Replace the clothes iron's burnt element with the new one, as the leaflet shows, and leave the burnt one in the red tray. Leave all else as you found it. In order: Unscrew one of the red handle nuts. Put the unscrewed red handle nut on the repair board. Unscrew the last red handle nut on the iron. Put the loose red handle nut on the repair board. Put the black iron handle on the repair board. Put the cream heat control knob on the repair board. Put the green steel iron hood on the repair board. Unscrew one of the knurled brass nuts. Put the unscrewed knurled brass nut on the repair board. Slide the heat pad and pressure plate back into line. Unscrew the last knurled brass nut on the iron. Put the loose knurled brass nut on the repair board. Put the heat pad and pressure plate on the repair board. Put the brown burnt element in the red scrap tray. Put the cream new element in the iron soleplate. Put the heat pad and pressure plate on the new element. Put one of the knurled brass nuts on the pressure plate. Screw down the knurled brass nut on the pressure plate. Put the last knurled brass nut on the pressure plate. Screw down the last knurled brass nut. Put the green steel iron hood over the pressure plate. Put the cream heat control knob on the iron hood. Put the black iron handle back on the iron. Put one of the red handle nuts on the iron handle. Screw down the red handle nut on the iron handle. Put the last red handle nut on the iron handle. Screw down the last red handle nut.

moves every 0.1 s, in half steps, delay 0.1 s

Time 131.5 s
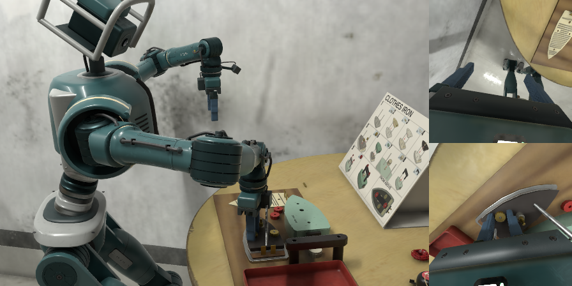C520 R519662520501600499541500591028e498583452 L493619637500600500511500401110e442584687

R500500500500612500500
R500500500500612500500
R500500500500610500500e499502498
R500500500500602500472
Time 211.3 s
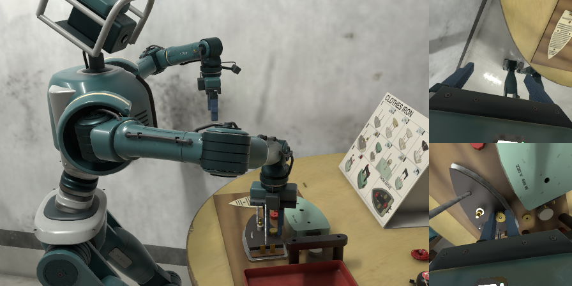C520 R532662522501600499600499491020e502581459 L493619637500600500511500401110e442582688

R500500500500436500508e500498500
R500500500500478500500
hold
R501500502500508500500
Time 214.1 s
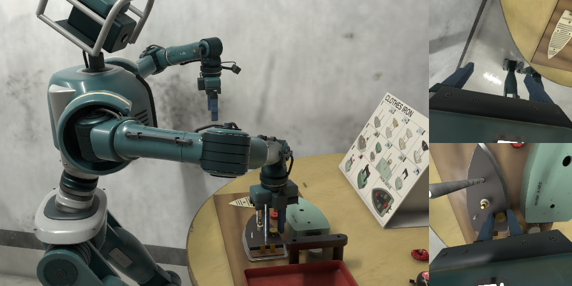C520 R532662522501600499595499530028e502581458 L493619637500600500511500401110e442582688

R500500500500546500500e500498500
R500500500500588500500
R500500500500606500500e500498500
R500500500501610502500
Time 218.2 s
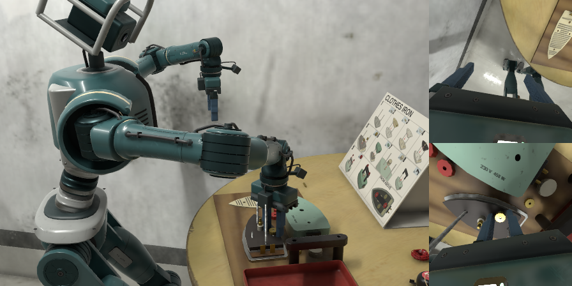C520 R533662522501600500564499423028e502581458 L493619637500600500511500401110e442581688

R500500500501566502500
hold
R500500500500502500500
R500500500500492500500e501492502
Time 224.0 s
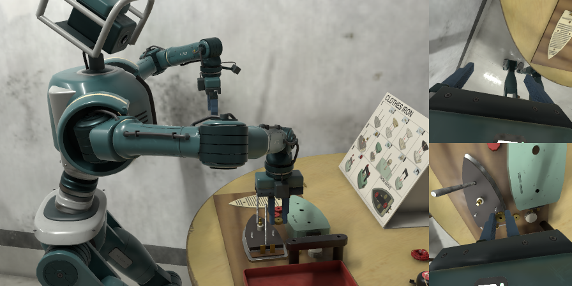C520 R536654521500600499600500500020e502577459 L493619637500600500511500401110e442583688

R538500491500590500500e506498511
R539500492500590500500e507496512
R540500494500590500500e508498514
R539500492500590500500
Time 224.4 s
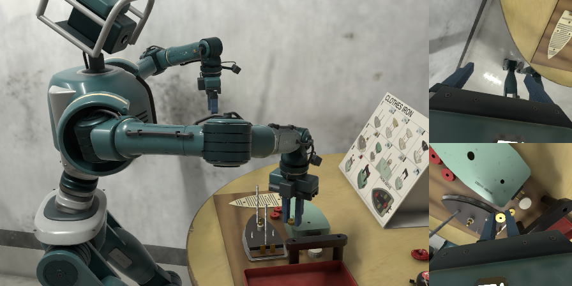C520 R545654520500600500578500437020e503577461 L493619637500600500511500401110e442582688

R538500491500590500500
R539500492500590500500
R539500492500590500500e507496517
R539500492499590498500
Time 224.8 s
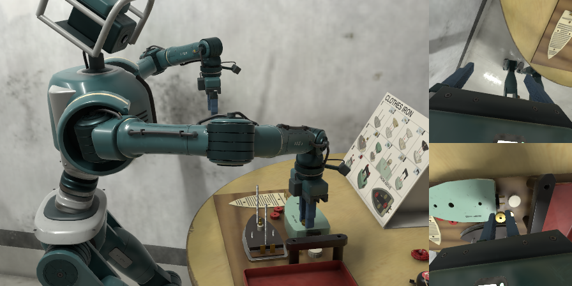C520 R553654518500600500520500402020e505578464 L493619637500600500511500401110e442582688

R541500491499590498500
R539504492500588500500
R537512493500584500500
R533524494500576500500e512510526
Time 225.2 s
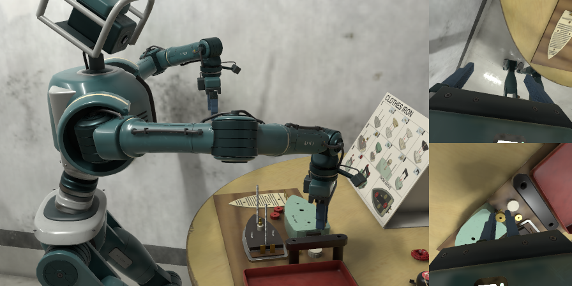C520 R562654516501600500454500411020e507579469 L493619637500600500511500401110e442583688

R520546496499550498500
R511558499499520498500
R502552499500504500500
R500534500
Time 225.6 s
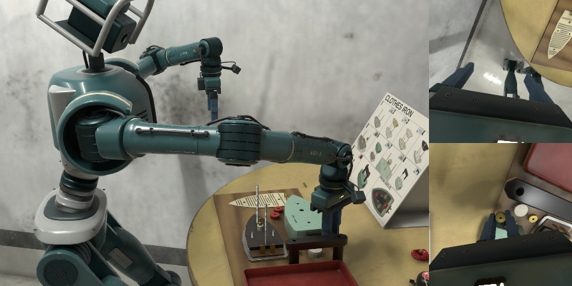C520 R567663515501600500424500435020e509584473 L493619637500600500511500401110e442582688

R500524500
R500520500500500500500
R500512500
hold
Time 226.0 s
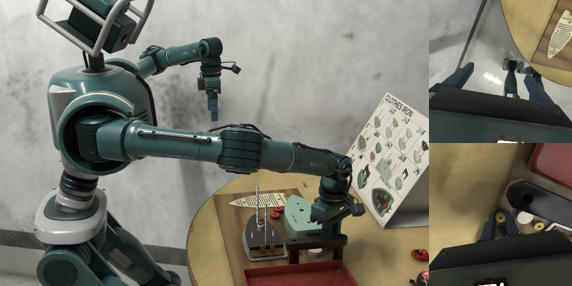C520 R567669515501600500424501435020e509587474 L493619637500600500511500401110e442582688

hold
R499502498
R499500498500500500511
R500498500
R500498500
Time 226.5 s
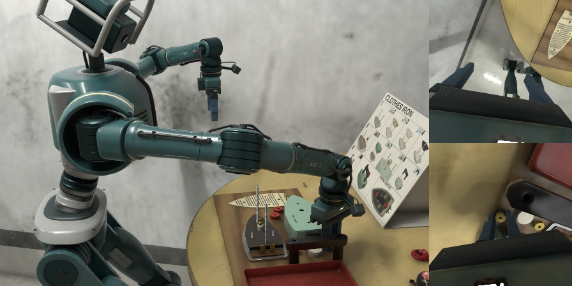C520 R567669515501600500424501435027e509587474 L493619637500600500511500401110e442582688

hold
R500496500
R500478500
R500454500
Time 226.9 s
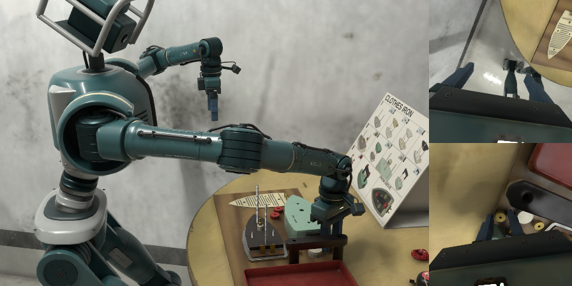C520 R567668515501600500424501435031e509587474 L493619637500600500511500401110e442582688

R500432500e494458489
R498416501
R500402500
R497396499
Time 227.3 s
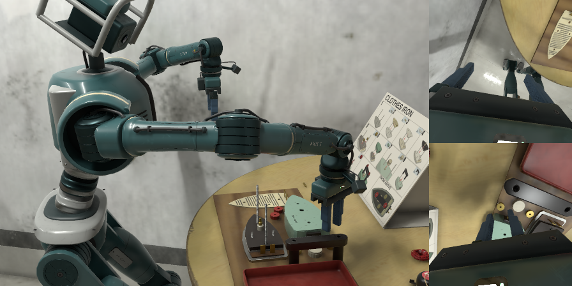C520 R567652515501600500424501435031e508579472 L493619637500600500511500401110e442582688

R489408504498504501500e489454492
R475428509498510501540e489458492
R443452517501524502540e479460475
R413474524501536502540
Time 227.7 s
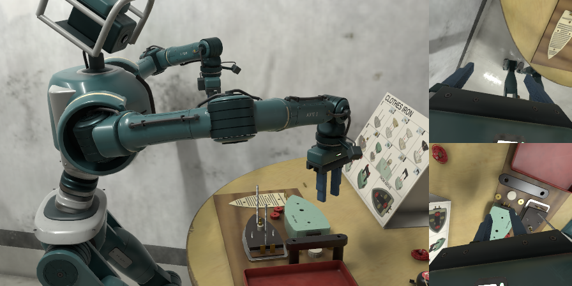C520 R563634517501600500420501440042e506569469 L493619637500600500511500401110e442582688

R398490530498540501540
R395498532498542501540
R395500532501542502534e480476479
R400502529501540502500
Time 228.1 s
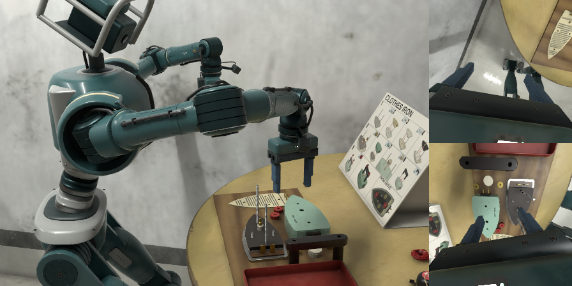C520 R541632523501600499406501467078e500563462 L493619637500600500511500401110e442582688

R419502523500534500500
R443502517500524500500
R471502509501512502500
R491500505
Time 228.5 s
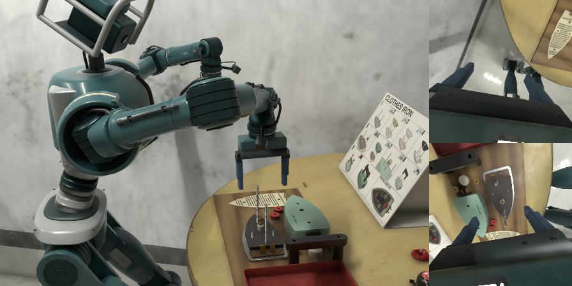C520 R525632528502600499401502488099e498559460 L493619637500600500511500401110e442582688

hold
hold
R500528500
R500556500
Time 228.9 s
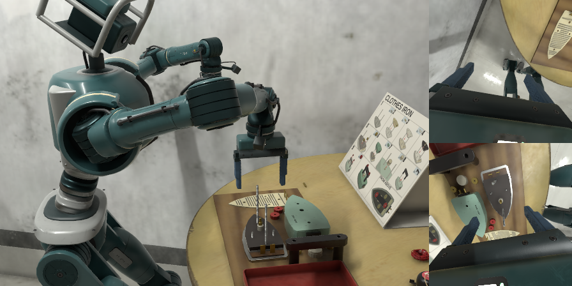C520 R525632528501600500401501489099e498559460 L493619637500600500511500401110e442582688

R500576500e516528509
R500584500e518530513
R500586500e519538515
R501586502e518544513
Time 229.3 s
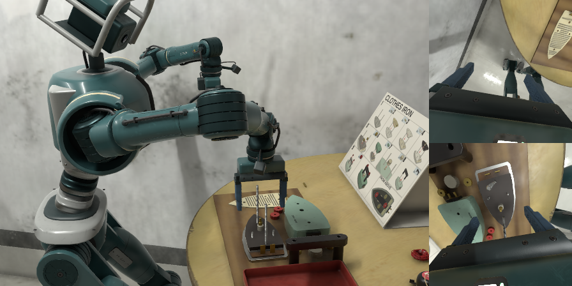C520 R525649528501600500401501489099e501565462 L493619637500600500511500401110e442582688

R501576502e516534516
R500560500e512528514
R500540500
R500526500
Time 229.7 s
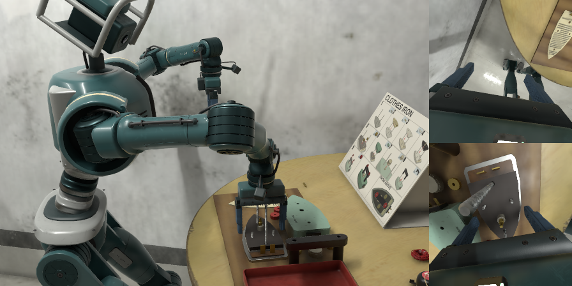C520 R525665528501600499401501488099e505573466 L493619637500600500511500401110e442582688

hold
R500502500
R500500500500500500460
R500500500500500500460
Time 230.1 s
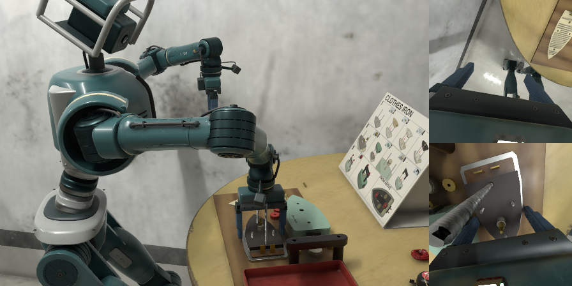C520 R525667528501600500401501488099e505575466 L493619637500600500511500401110e442582688

R500500500500500500460
R500498500500500500460
R500498500500500500490
R500498500500500500490
R500498500500500500490
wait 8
R500488500
R500478500
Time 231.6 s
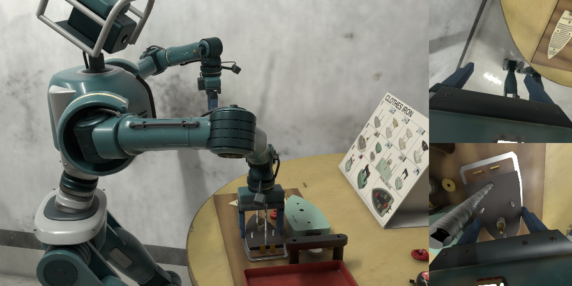C520 R525667528501600500401501488084e505575466 L493619637500600500511500401110e442582688

R503460501
R500448500
R500434500
R498428501e486464492
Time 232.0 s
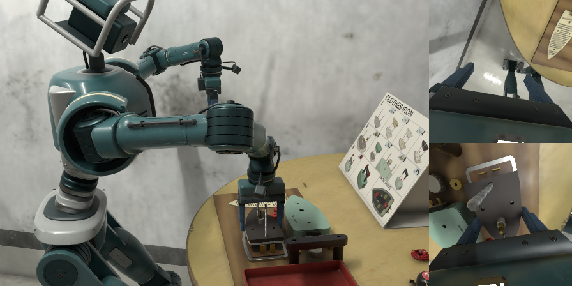C520 R525660528501600500401501489084e504572464 L493619637500600500511500401110e442582688

R501430502e487464493
R500432500e486470492
R500432500e485468494
R500432500
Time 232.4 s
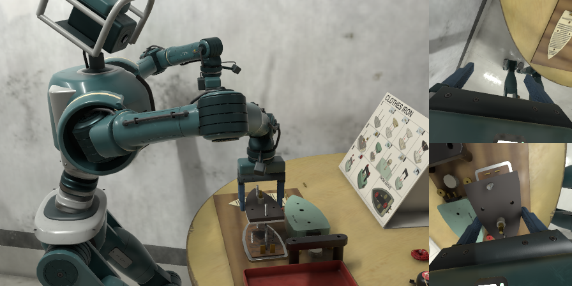C520 R525646528501600500401501489084e501565462 L493619637500600500511500401110e442582688

R500440500
R500452500
R500472500
hold
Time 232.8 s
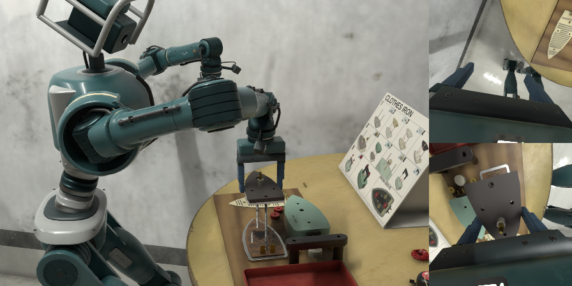C520 R525634528501600500401501489084e498560461 L493619637500600500511500401110e442582688

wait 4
R498496501
hold
hold
R500496500
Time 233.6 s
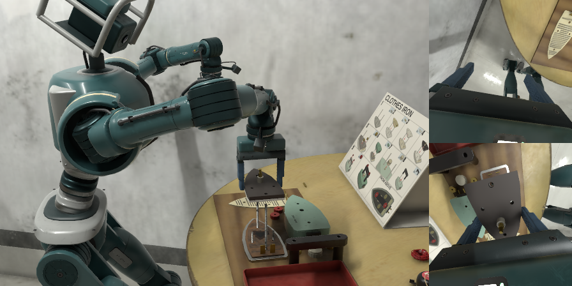C520 R525633528501600500401501489084e498560461 L493619637500600500511500401110e442582688

hold
R511496508
R531494520
R555494534
R572494545497500499500e533506564
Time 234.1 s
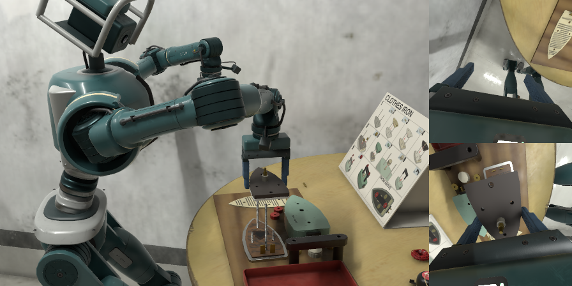C520 R530633531500600500401500489084e500560463 L493619637500600500511500401110e442582688

R582496551e533508573
R586496553e531514579
R578506547e527520574
R561522537e522528561
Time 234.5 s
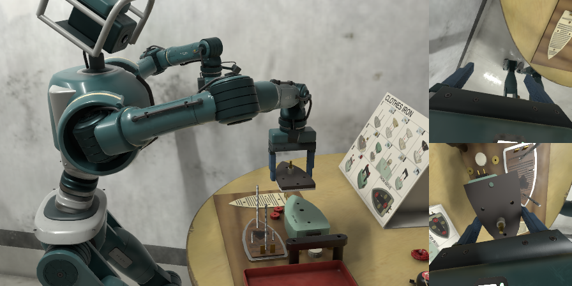C520 R548633542500600499401500489084e507563479 L493619637500600500511500401110e442582688

R538546525e517532543
R516568509e512536523
R503578501e510540510
R499576498e508540507
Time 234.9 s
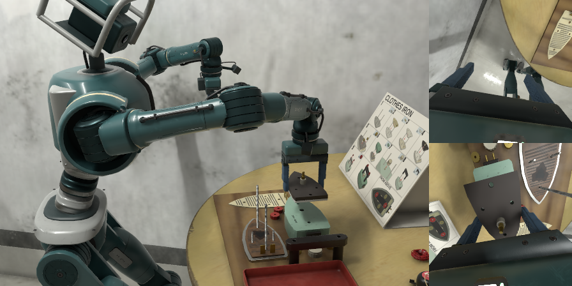C520 R555646546501600499401500489084e511570488 L493619637500600500511500401110e442582688

R499558498e507532508
R499536498e504518507
R498518501e503510505
R497514499e502506504
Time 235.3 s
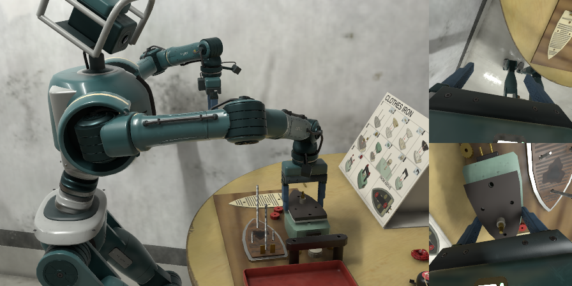C520 R555658546501600499401501489084e512577490 L493619637500600500511500401110e442582688

R500508500
R499504498
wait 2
R499500498
R499500498500500500514
